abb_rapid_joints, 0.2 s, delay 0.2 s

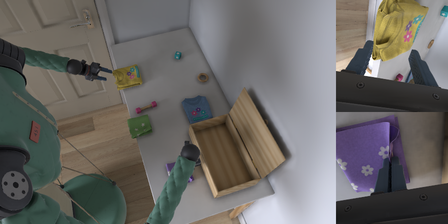R joints 27 29 -50 98 40 -95 -43, 667 -129 810, -3 0 -100, 100 0 -3, 2. L joints -56 47 15 122 7 -21 133, 393 555 854, 77 0 -64, 64 1 77, 60. Torso joints 890. Base. Camera 451 -537 2155, 14 49 -86, 96 -29 -1
T_ROB_R: MoveAbsJ [26.9,29.0,-49.9,97.9,39.9,-95.0,-43.2], vmax, fine, tool0;
T_ROB_R: g_MoveTo 2.1;
T_ROB_L: MoveAbsJ [-56.4,47.5,15.1,122.1,7.1,-21.1,132.8], vmax, fine, tool0;
T_ROB_L: g_MoveTo 60.0;
Set_torso [890.0];
Set_base [0.0,0.0,0.0];

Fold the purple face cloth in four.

T_ROB_R: MoveAbsJ [25.8,30.5,-50.4,101.3,34.0,-89.8,-41.6], vmax, fine, tool0;
T_ROB_R: g_MoveTo 29.1;
Set_base [0.0,-0.2,0.0];
